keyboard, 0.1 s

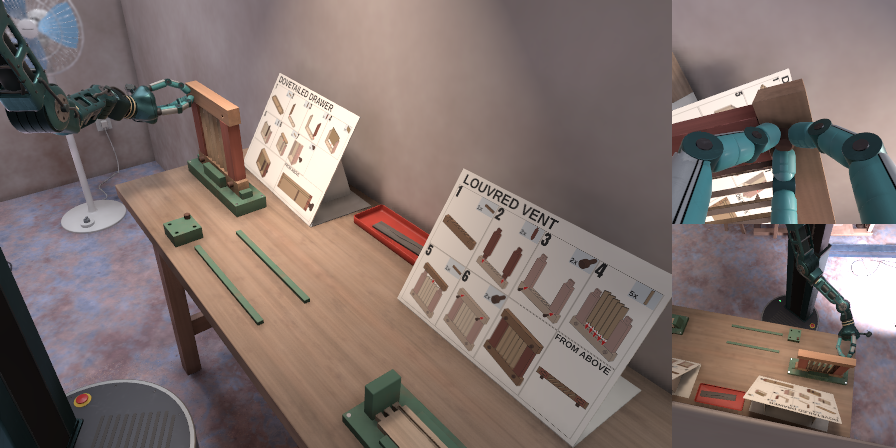R -410 484 1380, 82 0 58, 41 -70 -58, 9, tips 0 -12 152, 11 7 152, -11 7 152. Base. Camera 737, 0 55 84, 100 1 0

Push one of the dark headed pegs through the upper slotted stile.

> d2 w1 z3
